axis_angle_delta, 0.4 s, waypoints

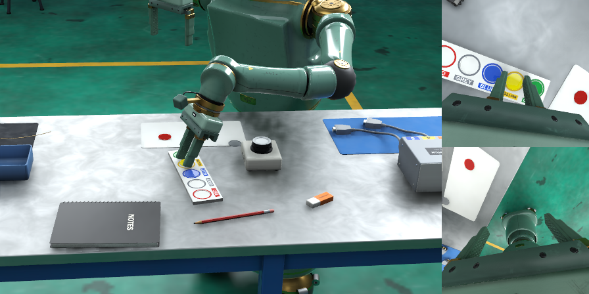R 462 -39 200, 0 0 -100, 0 -100 0, 110. L 699 219 26, 36 -18 -91, -44 -90 0, 31. Camera 1820 1204 839, -70 -55 -46, -63 78 3

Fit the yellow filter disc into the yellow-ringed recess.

right position: 0.0 0.0 0.0
left position: 0.0 0.0 -0.2; gripper: 4.6
